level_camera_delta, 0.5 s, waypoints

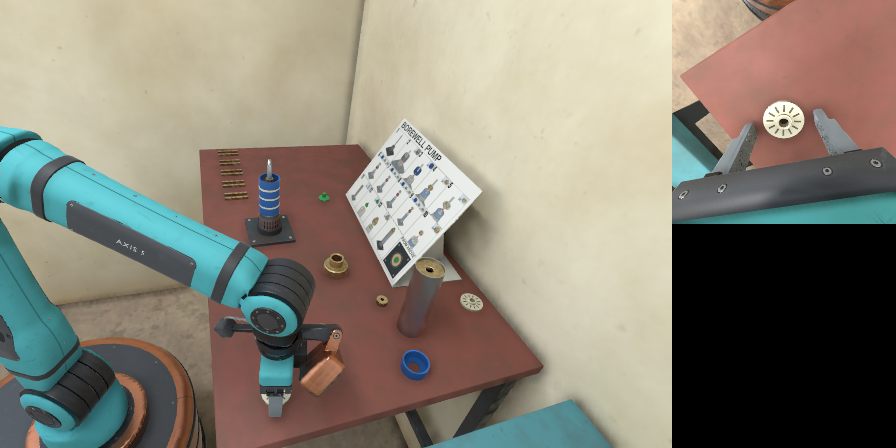R -37 603 348, 0 100 0, -6 0 100, 74. Camera 624, 6 58 81, 99 -11 0

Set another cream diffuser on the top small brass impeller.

R500508500500500500472
